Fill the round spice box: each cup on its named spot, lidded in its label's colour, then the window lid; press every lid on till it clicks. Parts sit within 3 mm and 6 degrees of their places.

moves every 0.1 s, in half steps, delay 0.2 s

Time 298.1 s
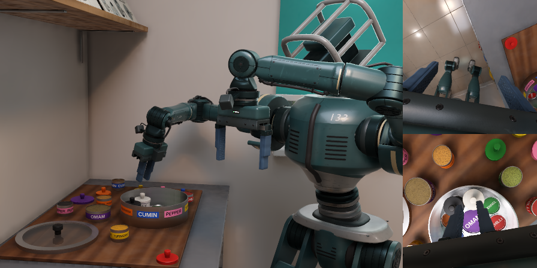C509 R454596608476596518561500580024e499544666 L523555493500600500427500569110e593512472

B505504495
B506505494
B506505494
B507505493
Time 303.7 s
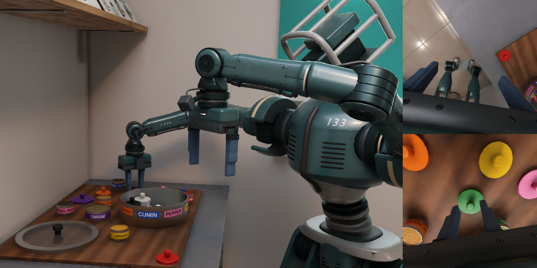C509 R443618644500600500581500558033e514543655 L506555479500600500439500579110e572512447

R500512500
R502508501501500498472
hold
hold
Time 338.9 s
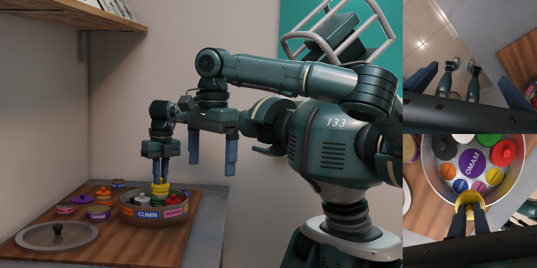C509 R474591584499600500581501558014e509542652 L506555479500600500439500579110e572512447

R531500536e552486526
R515502517501500498500
R505500504
R500500500
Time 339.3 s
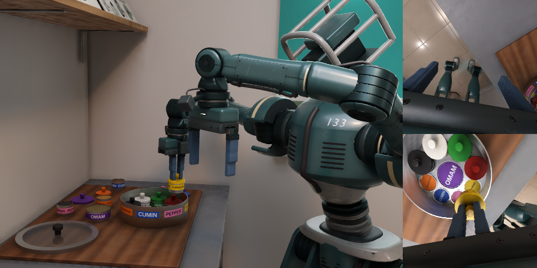C509 R483591594499600500581501558014e521539659 L506555479500600500439500579110e572512447

hold
R500504500
R497520501
R497538503
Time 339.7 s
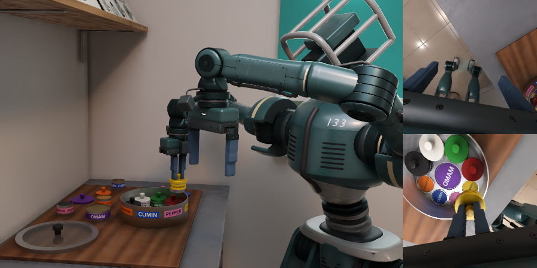C509 R483591594500600500581500558014e521539659 L506555479500600500439500579110e572512447

R497554503
R499564502
R503560499
R503548497498500499500
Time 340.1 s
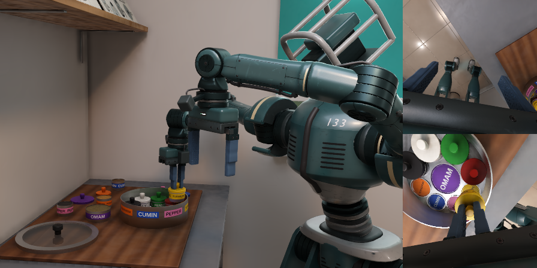C509 R483602595500600500581500558014e520538658 L506555479500600500439500579110e572512447

R503534497
R502524501
R501518503
R501514503
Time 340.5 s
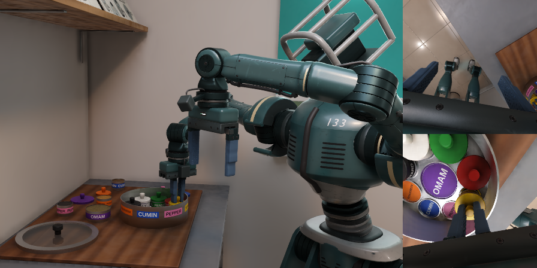C509 R483611594500600500582500558014e519538658 L506555479500600500439500579110e572512447

hold
hold
hold
R499502502500500500510
hold
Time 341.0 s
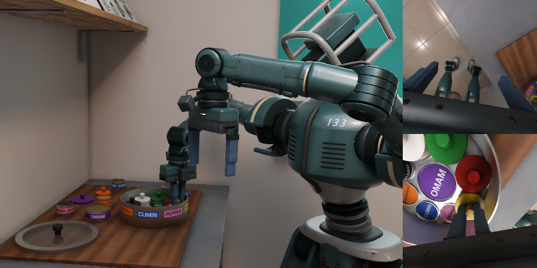C509 R483612595500600500582500558014e519538658 L506555479500600500439500579110e572512447

hold
hold
R502490501
R502468501
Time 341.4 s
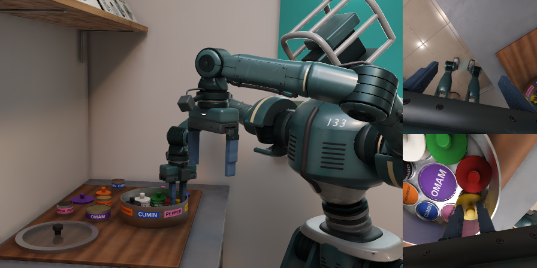C509 R483612595500600499582501558024e519538658 L506555479500600500439500579110e572512447

R495446511504500502500
R489434532507502503500e529500514
R483446558509502506500
R479474582509502506500
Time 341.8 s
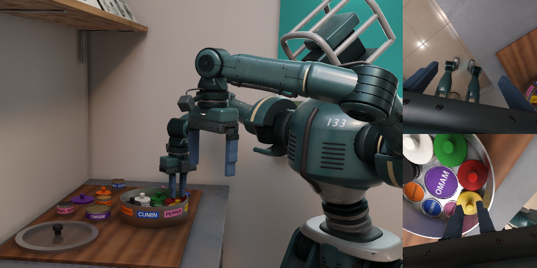C509 R482602598499600502582500558024e523537659 L506555479500600500439500579110e572512447

R475494598509502506512
R474500602509502506500
R473500599510500506500e546488508
R473500599510500506500e539490505
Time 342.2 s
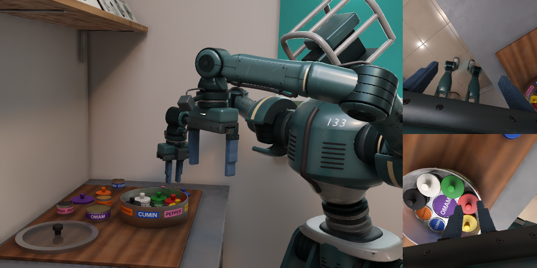C509 R477599618494600508583500556035e535533663 L506555479500600500439500579110e572512447

R474500600510502506500e533490503
R475500598510502506500e527494502
R473500597510502506500e521498502
R474500600510502506500e517496500
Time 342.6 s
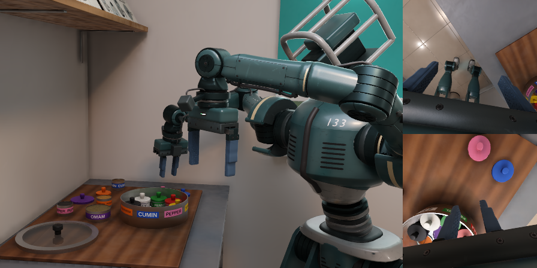C509 R472598639490598515583500556036e543531664 L506555479500600500439500579110e572512447

R477512594510502506500e506502500
R480532580509502506500
R484544556507502505500
R491544529507500505500
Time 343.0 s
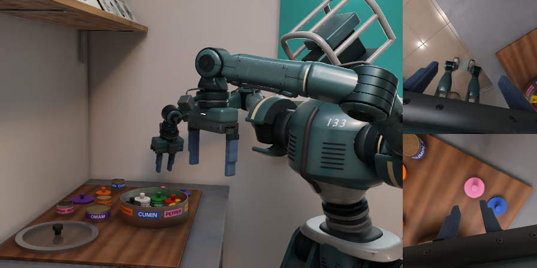C509 R467602660486597522584500554036e545532664 L506555479500600500439500579110e572512447

R497530507
R500512500
hold
hold
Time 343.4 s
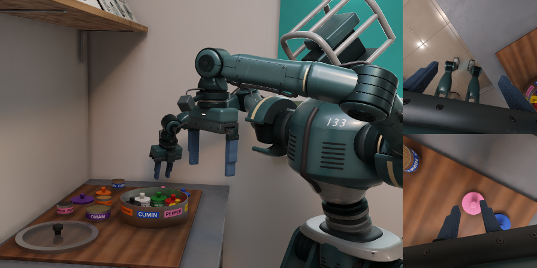C509 R466608663484596525584500554036e544532664 L506555479500600500439500579110e572512447

R502518501
R505536504
R502546505
R503548503500500500492e485516500
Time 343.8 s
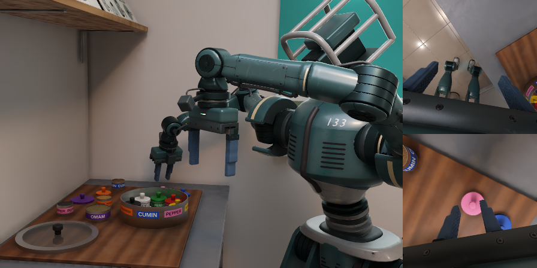C509 R466612664484596525584500554036e543532664 L506555479500600500439500579110e572512447

R502538501
R500526500
R500512500
hold
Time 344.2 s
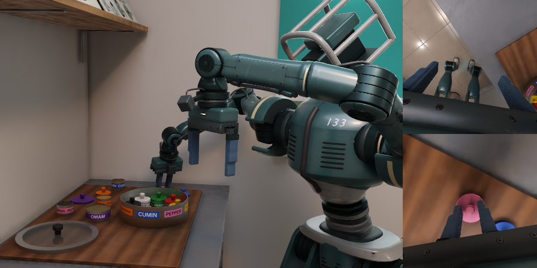C509 R466620664484596525584500554028e540535664 L506555479500600500439500579110e572512447

hold
R500506500500500500472
hold
hold
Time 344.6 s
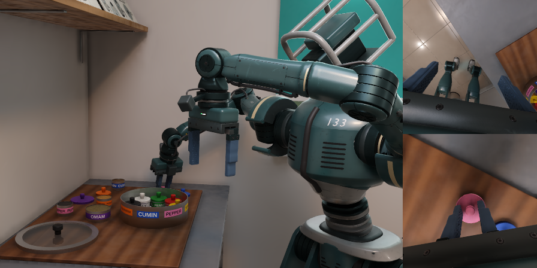C509 R466620665484595525584500554020e540535664 L506555479500600500439500579110e572512447

hold
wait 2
R498480499
R498452499
R494422498500496500500e523488501
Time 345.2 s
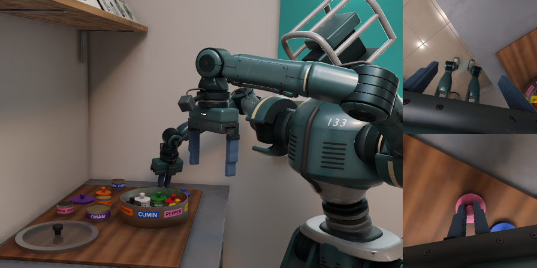C509 R466620664484595525584500554014e541534664 L506555479500600500439500579110e572512447

R487408488500492500500e515490500
R462428467501488498500e484496498
R436456446501486498500e447506493
R421482433500488500500e423516488
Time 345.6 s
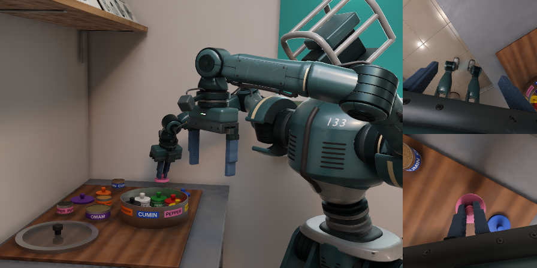C509 R464603662483595524582500558014e543532664 L506555479500600500439500579110e572512447

R418496430500488500500e416524483
R418500432500488500500e415526476
R418500432499486502500e415528470
R418500430499486502500e417536466
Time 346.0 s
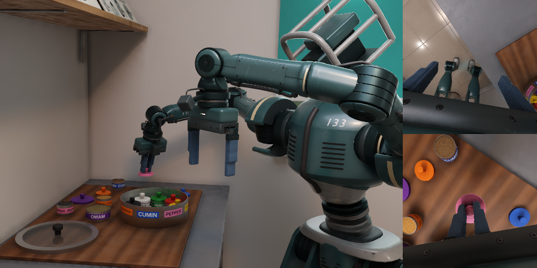C509 R447599648481596522575500566014e524537660 L506555479500600500439500579110e572513447

R417498429501488503500
R418500430502488501500
R420502431502486501500
R417500429499486502500
